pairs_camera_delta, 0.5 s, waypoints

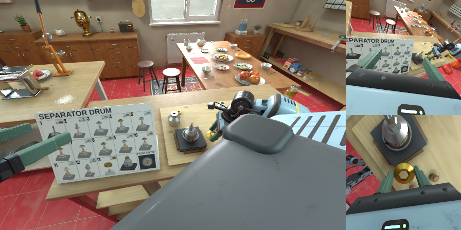R 187 89 619, -31 64 70, 20 -68 71, 55. L -261 37 261, 32 -33 89, 95 12 -29, 110. Base. Head -38 44. Camera 584, 0 -72 -69

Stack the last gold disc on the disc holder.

R: position x=-69 y=-69 z=-45 rotation rx=-0.1 ry=+12.7 rz=+12.0 grip=-10 | L: position x=+0 y=+0 z=+0 | base forward=+0 left=+0 turn_left=+0.0
